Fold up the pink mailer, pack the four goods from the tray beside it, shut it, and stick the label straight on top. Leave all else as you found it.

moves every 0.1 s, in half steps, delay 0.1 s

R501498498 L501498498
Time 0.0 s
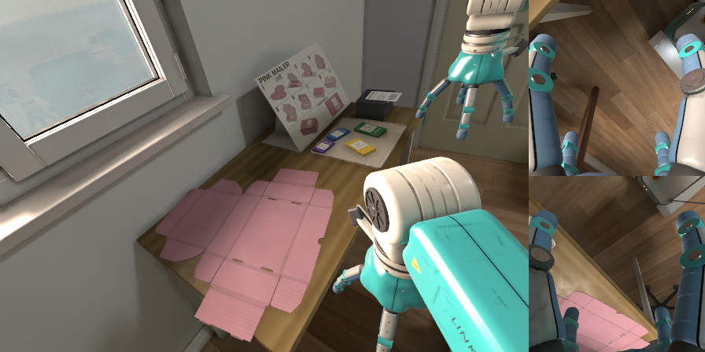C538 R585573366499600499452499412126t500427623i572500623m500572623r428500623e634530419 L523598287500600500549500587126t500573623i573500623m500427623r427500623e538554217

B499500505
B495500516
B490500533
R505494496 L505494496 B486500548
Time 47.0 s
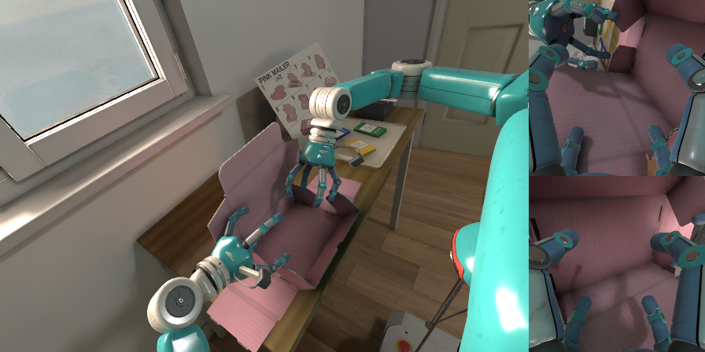C538 R506602356458575449414450497087t500448624i548500624m500548624r451500624e588576422 L477602331559529576557552436112t500563623i562500623m500438623r440500624e470615229

R544482490456488552500 Lr481500493
R544484487458488551500i504500500 Lr481500493
R541488487460490553500r499500500 Lr481500493
R534492490465490546500 Lr480500493
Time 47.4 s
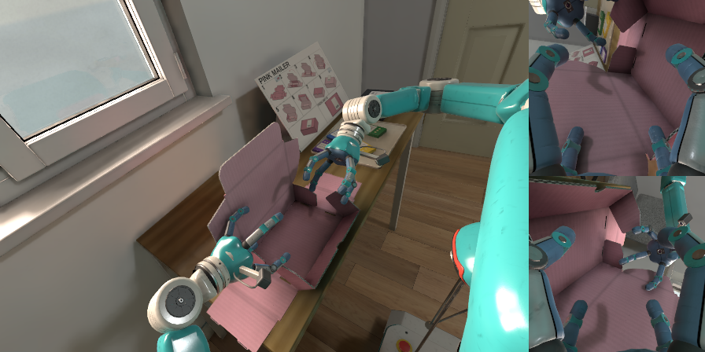C538 R514597354442540429436424509099t500444623i556500623m500556623r444500623e606590424 L477602331559529575557552436112t500563623i562500623m500438623r439500624e470615229

R523498495472492536500
R505510503482496522500 Lr480500493
R486520512493498510500 Lr479500492
R476516517
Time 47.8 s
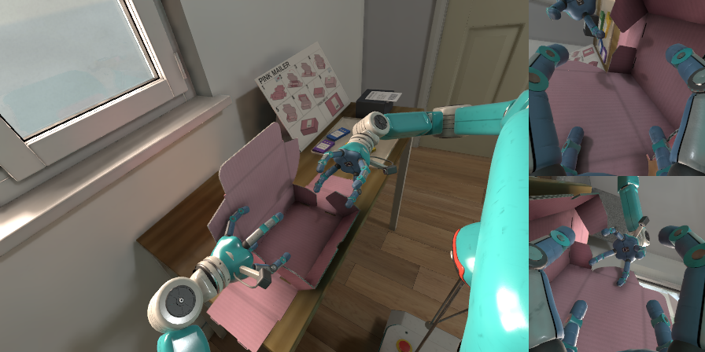C538 R517598355439512421455414522099t500444623i556500623m500556623r444500623e616612416 L477602331559529576557552436112t500563623i562500623m500438623r439500624e470615229

R473506520498500499500
R473506520498500496500
R472508519498500496500
R473512517498500496500t500497499
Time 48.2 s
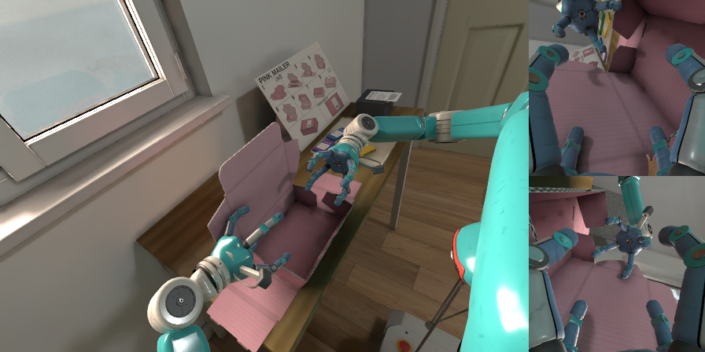C538 R512599358439511421453415523096t500446624i556500623m500556623r444500623e613613415 L477602331559529576557552436112t500563623i562500623m500438623r438500624e470615229

R474514519498500496500t500496499e483498496 Lr479500492
R476516517497500493500t500495499e486498495
R478518514496502492500t500494499e486502495
R483518510493502490500t500494499
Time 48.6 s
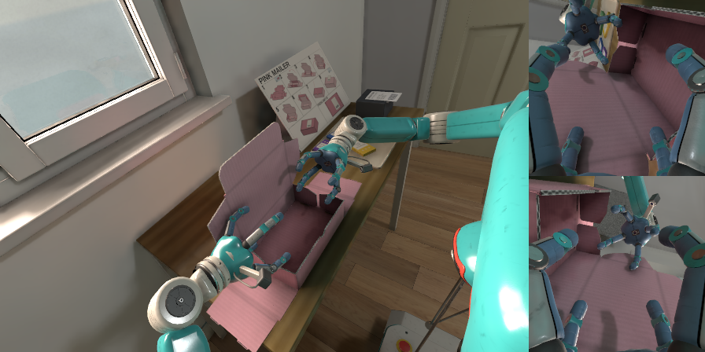C538 R507601362440512421450417526096t500447623i556500623m500556623r444500623e609612415 L477602331558529576557552436112t500563623i562500623m500438623r437500624e470615229

R488516506490502486500t500493499
R488518504489502485500t500493499
R487520501490502486500t500493499
R486522495493502490500t500493499 Lr480500491
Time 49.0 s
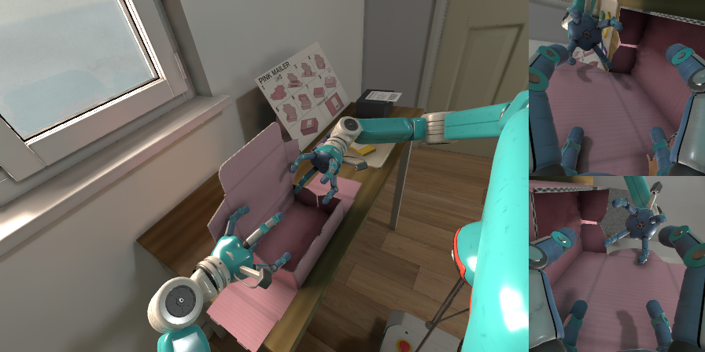C538 R505602364440512421442426533097t500445623i556500623m500556623r444500623e607612415 L477602331558530576556552436112t500563623i562500623m500438623r437500624e470615229

R484522488495502494500
R483522483r498500500
R485522480t500494500r496500500
R490522483r495500500 Lr480500492
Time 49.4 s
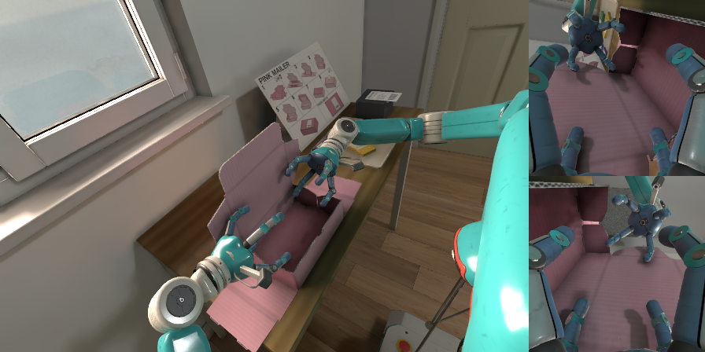C538 R502603362440513421439429535099t500443623i556500623m500556623r447500624e605611415 L477602331558529576556552436112t500563623i562500623m500438623r437500623e470615229

R494522488r495500499
Rt500496499
Rr496500499 Lr480500493
Rt500497499 L494512501t500495500i496500500m500503500r495500498
Rr495500499 L494498498t500488500i488500500m500511500r510500500
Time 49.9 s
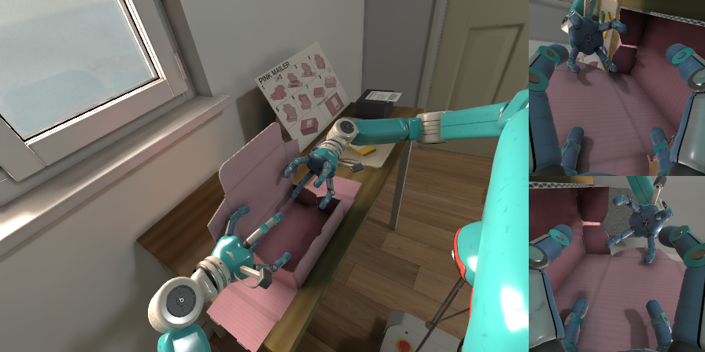C538 R502603362440514421438430535100t500442624i556500623m500556623r445500624e603611415 L477602331558529576556552436112t500563623i562500623m500438623r437500623e470615229

L490484493t500488500i488500500m500511500r512500500
Rt500497498r495500498 L474476471i488500500m500511500r513500500
L453482445498498496500t500496500i488500500m500511500r513500500
Rt500497499 L442504429484488488500t500497500i489500500m500511500r513500500
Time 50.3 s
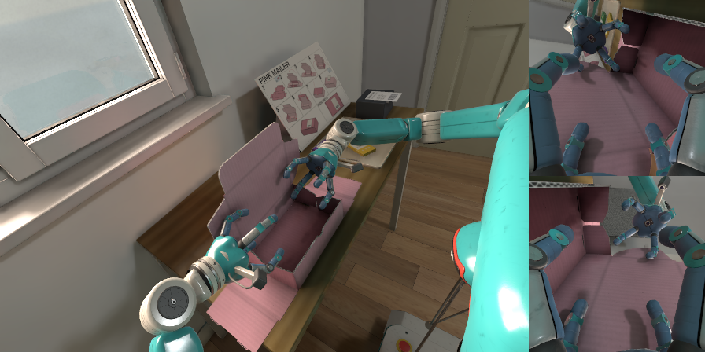C538 R501603362440514421438430535100t500443623i556500623m500556623r445500624e603610415 L475599328559530575557551435089t500551623i551500623m500448623r448500623e469613227

Rt500497499r494500498 L441524428467478477500t500495500i495500500m500504500r505500500
L448536438458472470500t500493500i496500500m500505500r505500500
L456540449453470466500t500492500m500504500
Rt500497500r493500499 L458542453451470465500t500496500i489500499m500512499r512500499
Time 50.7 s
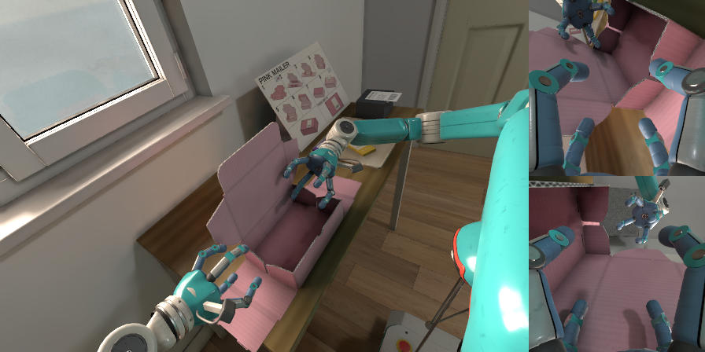C538 R501603361440514421438429535099t500444623i556500623m500556623r445500623e603610415 L463603313553537576572527437076t500546623i542500623m500457623r458500623e469608214

L459542454453468466500t500498500i499500500m500502500r502500500
L459542454453468466500t500494499i492500498m500508498r508500499
Rr494500498 L458542455451468465500t500498500i504500500m500497500r496500501
L458542455450468467500
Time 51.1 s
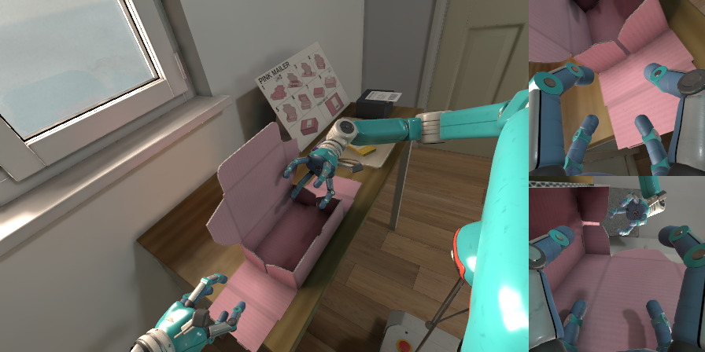C538 R501603361440514421439429535099t500443623i556500623m500556623r443500623e603611415 L454613302546552572588485454063t500540623i536500623m500464623r464500623e469601206

Rr495500498 L460544457452470468500m500495501
L463554462462474471500
L470568469473480473500
L483574483490488480500
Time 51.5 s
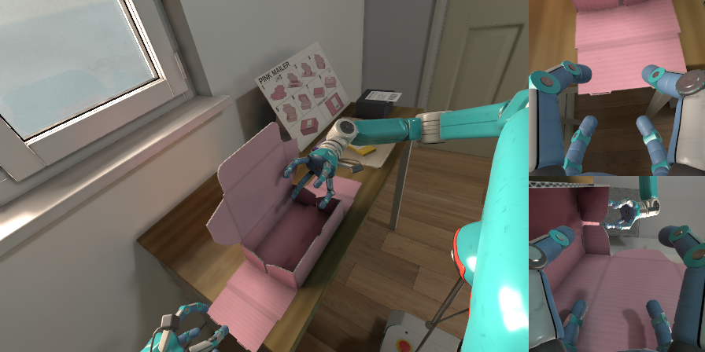C538 R501603361440514421439429535099t500443623i556500623m500556623r444500623e603611415 L445624292546564562587453485065t500539623i539500623m500461623r461500623e468596205

L492572494503496490500e509530509
Rt500498500 L497560498507500493500
L499542502506500495500
L510522514504500498500
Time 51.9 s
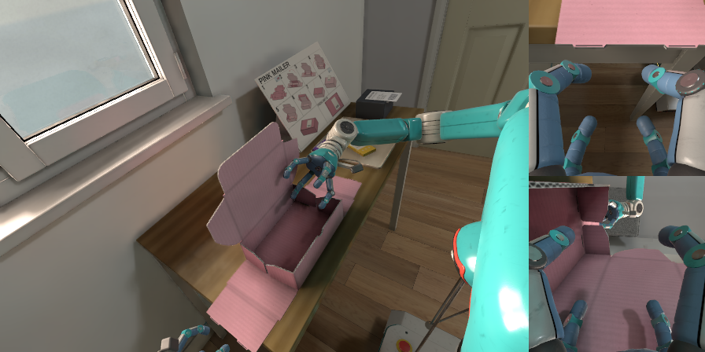C538 R501603361440514421439429535099t500444623i556500623m500556623r444500623e603611415 L443639290549560563582443490065t500539623i540500623m500460623r461500623e469602207

L519504526504500498500
L522488528504500498500
L520474527504500498500
L513456519
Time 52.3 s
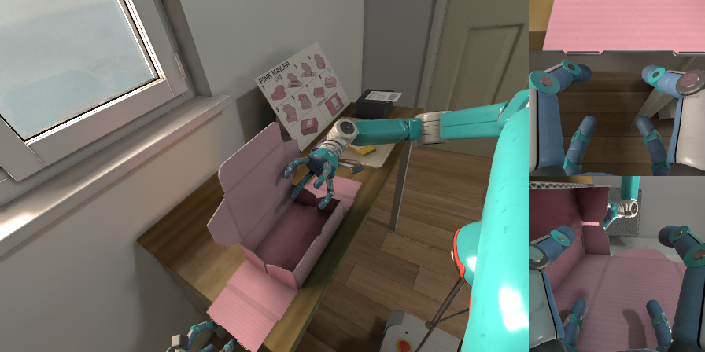C538 R501603361440514421439429535099t500444623i556500623m500556623r444500623e603611415 L446640294550557565580442489065t500539623i539500623m500460623r461500623e470605208

Rr494500499 L516440519
Rr494500499 L523428526i503500501
Rt500496499 L526424533i503500501
L530426541496504502500i502500501
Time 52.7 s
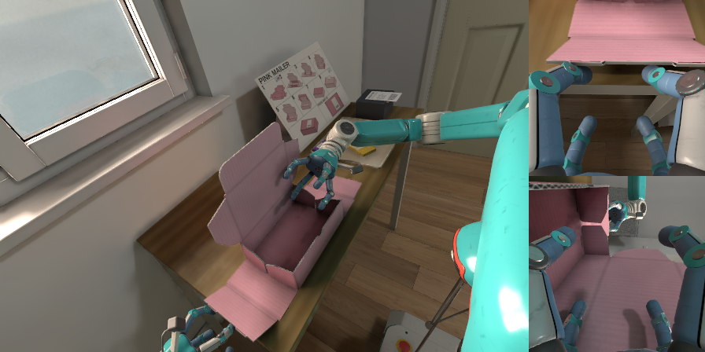C538 R501603361439513422439429535098t500445624i556500623m500556623r443500623e603611414 L449629297550555566580441489065t500539623i539500623m500460623r461500623e469601207

L537432548495502504500
Rr496500499 L542440555
Rt500496499 L543448557
Rr497500499 L548460564502500497500
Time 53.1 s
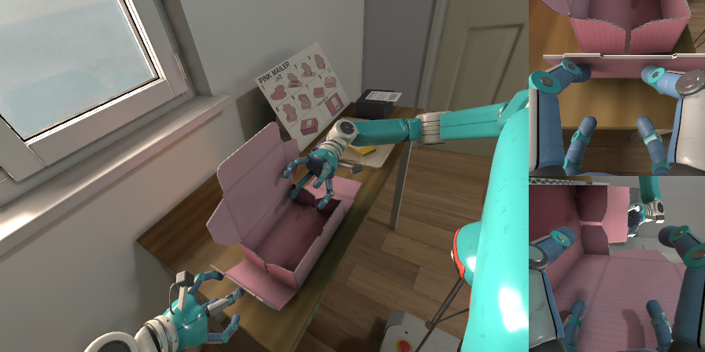C538 R501603361439513422439429535098t500444623i556500623m500556623r442500623e603611414 L456614307550558565581442489065t500539623i540500623m500460623r461500623e465596211

L550472565t500501501
L548488561497500500500t500501500
Rt500494498 L544504556491502506500
L535512547482502514500
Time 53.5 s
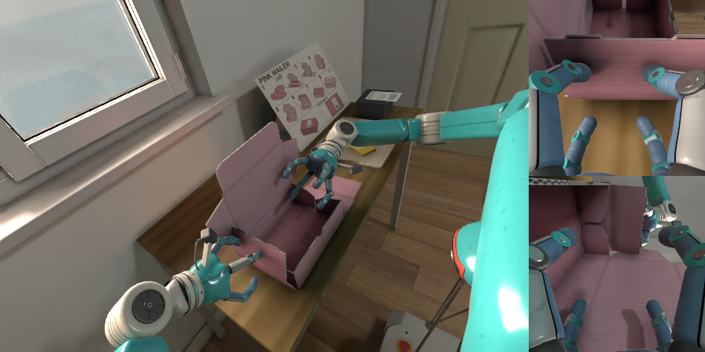C538 R501603361439513422440428535097t500445624i556500623m500556623r444500624e603611414 L467608321550557565581442489066t500540623i540500623m500460623r461500623e462596220

L526514536475500521500
Rt500493499 L518510523468500524500
Rt500492499 L510510514465500524500
Rr494500498 L506510509466500527500
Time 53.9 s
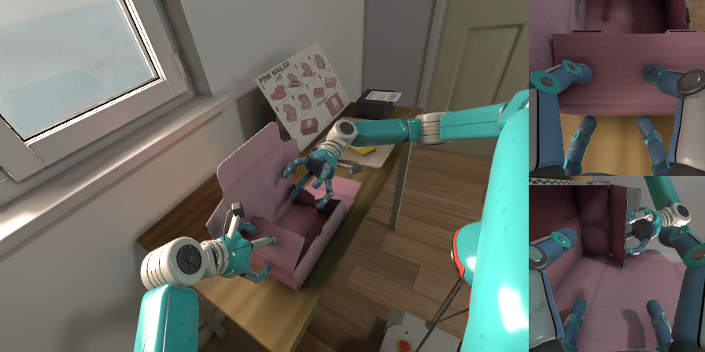C538 R501603361439513422440428535097t500446623i556500623m500556623r445500624e603611414 L473611328541574553588452498066t500540623i540500623m500460623r461500623e459590231

L504510508466500527500
Rt500493498 L506512509464500526500
L506514509461500527500
Rt500493498 L505516506469500522500e501466557
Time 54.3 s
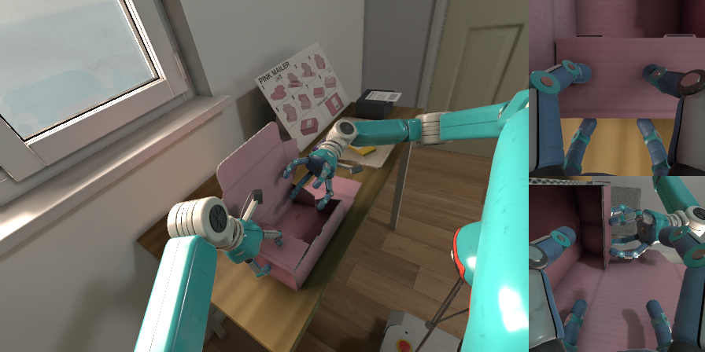C538 R501603361439513422440428535098t500444623i556500623m500556623r445500623e603611414 L473614330522593528596475509066t500540623i540500623m500460623r461500623e456580246

Rr494500498 L502516504477500515500e502478538
L499510502487500508500
Rt500492498 Li500500501
Rr493500498
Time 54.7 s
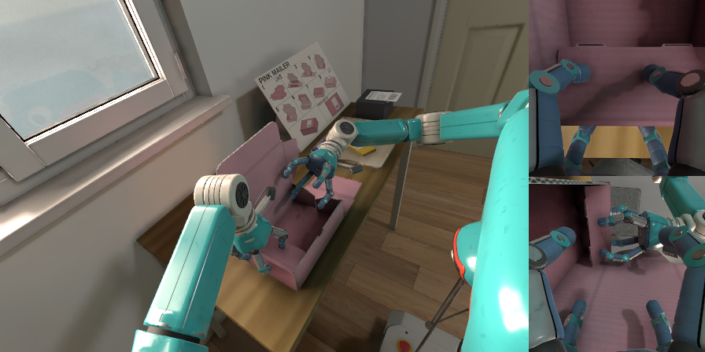C538 R501603361439513422440429535098t500444623i556500623m500556623r445500623e603611414 L474616330511598516598487511066t500540623i541500623m500460623r461500623e457576251

Li499500500
hold
R499498502500500500500
hold
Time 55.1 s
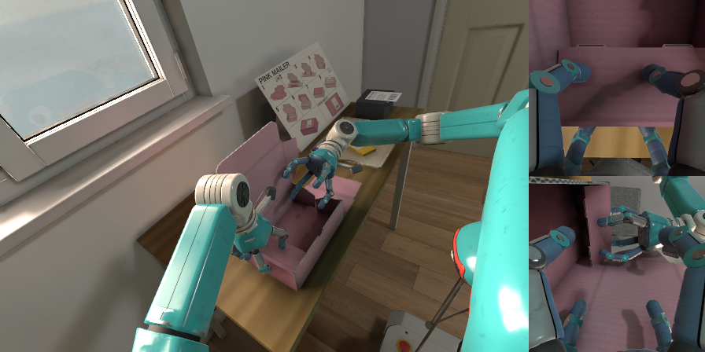C538 R501603361439513422440428535099t500444623i556500623m500556623r444500623e603611414 L474616330511598515599487511066t500540623i541500623m500460623r461500623e457576252

Rt500497500r495500499
R502504497t500504502r497500500
Rt500506502r499500500
R500498500500500500500r501500500 Li499500501
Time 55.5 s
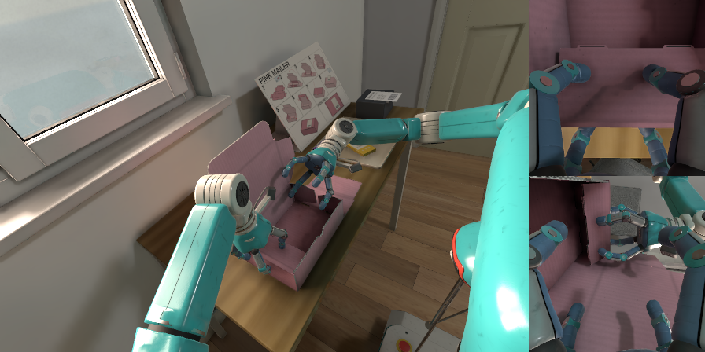C538 R500602361439513422440428534105t500438622i556500623m500556623r439500622e603611415 L474616330511598515598487511066t500540623i540500623m500460623r461500623e457576252

Rt500503500r501500500
R501498498r502500501 Li498500501
Rr503500501 Li499500500
Rr504500501
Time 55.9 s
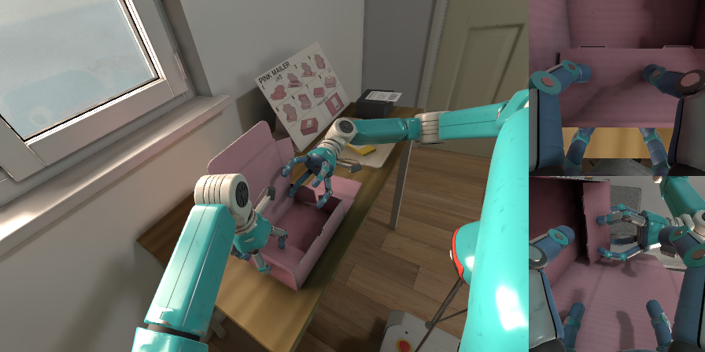C538 R500602362439513422440428534099t500444623i556500623m500556623r440500622e603611415 L474616330511598515598487511066t500540623i540500624m500460623r461500623e457576252

hold
R501502498t500497500i503500500m500503500r499500500 L501506498501500498500t500495500i494500500m500505500r505500500
R502516497497500498500 L501524498507500493500
R503524495495500497500t500498500i502500500 L500538497511500491500t500495500m500505500r506500500
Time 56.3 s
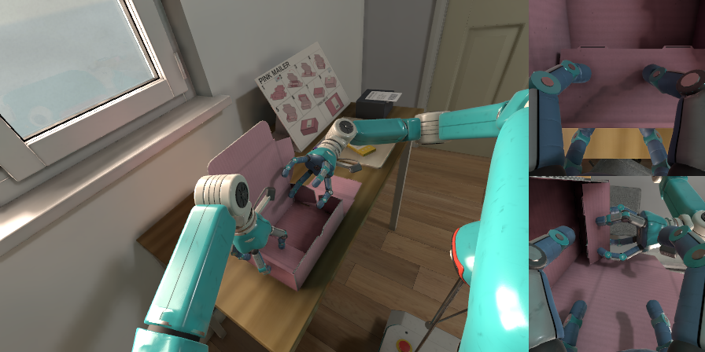C538 R500602361439513422440428535100t500443623i557500623m500557623r443500623e603611414 L474617330512598516598486511065t500539623i540500623m500461623r461500624e457577251

R505524496 L500536497503500500500t500495500i499500500m500500499r500500499
R504524498497498498500r495500499 L498524499493500510500t500494499i491500498m500509498r510500498
Rt500496499r493500499 L497512500489500512500m500509498
L497506498490498510500t500493498i489500497m500511497r512500497
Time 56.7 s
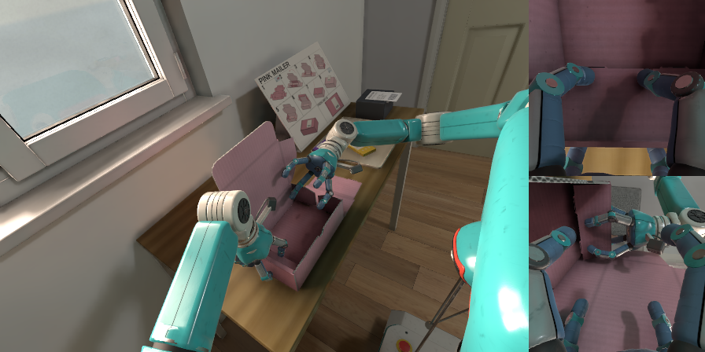C538 R501603361439513422440428535101t500444624i559500623m500559623r446500624e603611414 L473623330512598518598486511055t500533623i535500623m500465623r465500623e457581249

Rt500495499r492500498 L498502499493498510500t500492498i490500498m500510498r511500498
Rt500494499 L498500499494500508500t500491498i490500497m500509498r510500497
Rt500494498r492500497 L498500499495500507500t500492498i490500497m500510498r511500497
Rt500494498 L498500499495500507500t500492498i490500497m500511497r512500497
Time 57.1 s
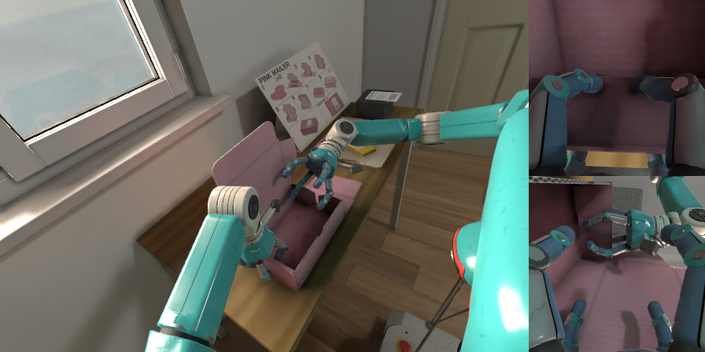C538 R501603361440514422439428534102t500443624i559500623m500559623r444500624e603611414 L473624329504599512599494512039t500527621i526500621m500474621r474500622e457579252

Rr491500497 L498498499495500507500t500492498i490500497m500512497r513500496
R502518497r491500497 L498498499t500493498i490501497m500512496r513501496
R503504500t500495498 L498498499498500503500t500493498i489501497m500513496r513501496
R502488494r491500497 L500498500498500503500t500493498i489501497m500513495r514501495
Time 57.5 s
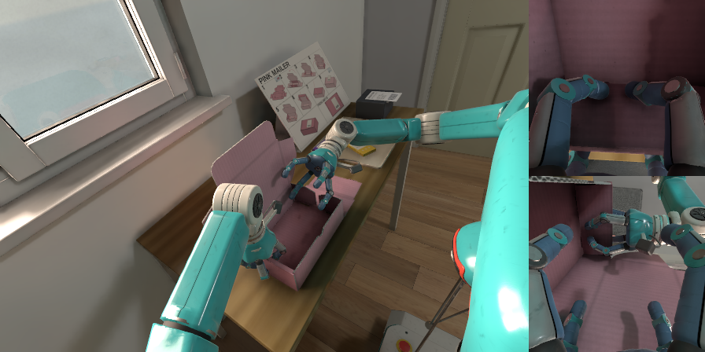C538 R501603361440514422439428534104t500441623i559500623m500559623r442500624e603611414 L472625328500600509599499513024t500519620i518500619m500481620r481500620e457578253

R499470480494502501500 L503496500498500503500t500492498i489501496m500512495r513501495
R498460454497502500500t500502501r497500499 L501494498498500503500t500492497i488501495m500513494r513501494
R494470422501500498500t500504501r504500501e470470508 L500496497497500505500t500492496i487501494m500512494r512501494
R491484395502500497500r506500502 L500498497497500505500t500491496i486501493m500513493r513501493
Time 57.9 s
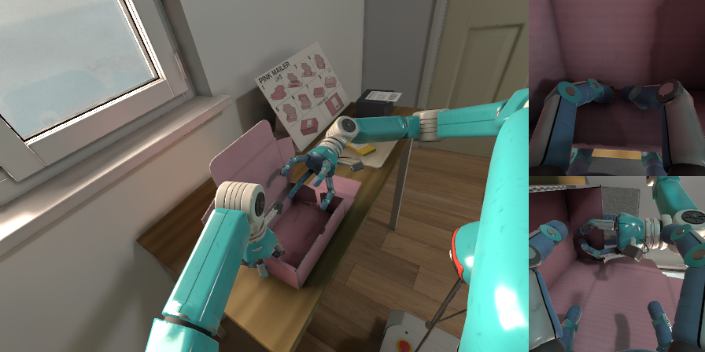C538 R501598356439514422439429535108t500437622i559500623m500559623r434500621e601608415 L472624328498600507599502513013t500514619i514500619m500487619r487500619e457578254

R491490385505500496500t500502501r506500502 L501500498495500504500i485501492m500514492r514501492
R491490385505500496500 L501500498495500504500t500491495i484501491m500516491r516501491
R491492398505500496500 L501498498498500503500t500490494i483501490m500517490r517501490
R493494417 Lt500489494i482501489m500518489r518501489
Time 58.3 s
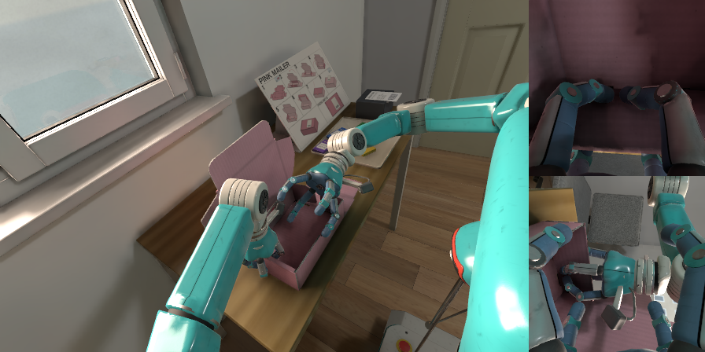C538 R498595332440518422437430533104t500441623i559500623m500559623r440500623e588598416 L471625328494600503599505512012t500513619i513500619m500487619r487500619e458577256

R495494438502502497500 Lt500489493i481501488m500519488r518501488
R497496459 Lt500488493i480501488m500520487r519501488
R499496480 Lt500487492i479501486m500521486r520501487
Li478501485m500522485r521501486
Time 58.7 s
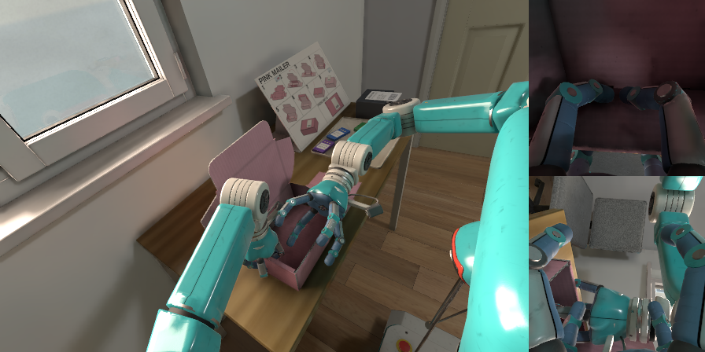C538 R497595318440520423435431532104t500441623i559500623m500559623r441500623e578596411 L471625327494600503599506512012t500512619i513500619m500487619r488500620e458577256

Li478501485r522501486
Li478501485r522501486
Li478502485r521502486
Li478502485m500522484r521502485
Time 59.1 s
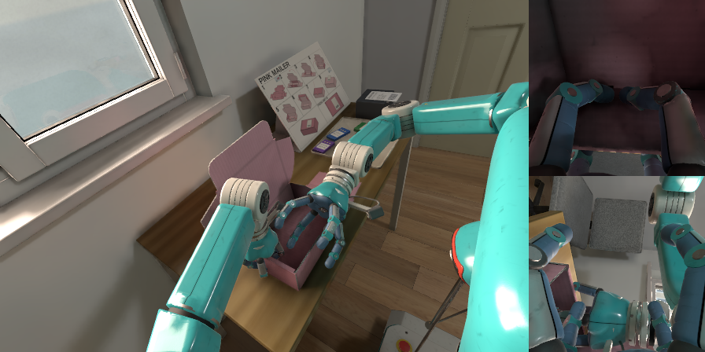C538 R497595317440520423435431532104t500441623i559500623m500559623r441500623e578597411 L471625327494600503599506512012t500512619i513500619m500487620r488500620e458577256

R504498498 L504496498i478502485r521502485
Li478502485r521502485
R504496498 Li478502485r521502485
Li478502485r521502486
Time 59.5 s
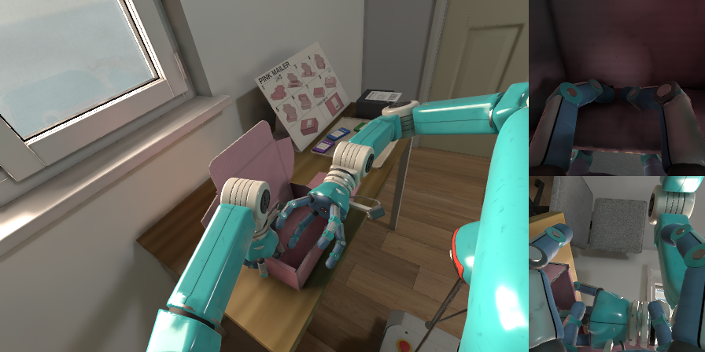C538 R497595317440520423435431532104t500441623i559500623m500559623r441500623e578597411 L472625327494600503599506512012t500512619i513500619m500487620r488500620e458577256

Li478502485r521502486
Rt500499500r501500500 Li478502485r521502486
R494500491t500508500i491500500m500491500r509500500 Li478502485r521502486
R486500478500498500500t500511500i489500500m500489500r512500500 Li478502485r521502486
R477502464t500511500i489500500m500489500r512500500 L501496498i478502485r521502486
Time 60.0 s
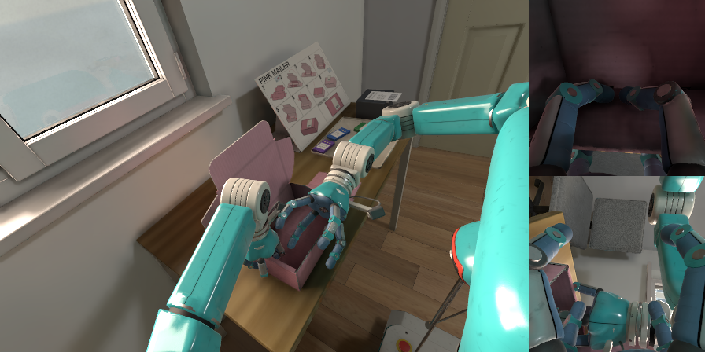C538 R497595316440520423435431532102t500442623i557500623m500557623r443500623e577597410 L472625327494600503599506512012t500512619i513500619m500487620r488500620e458577256

R471502455502498501500t500507500i489500500m500489500r512500500 Li478502485r521502486
R471506455t500504500i495500500m500494500r505500500 Li478502485r521502486
R476512461t500504500i495500500m500495500r505500500 Li478502485r521502486
R486520475t500506500i496500500m500496500r504500500 Li478502485r521502486
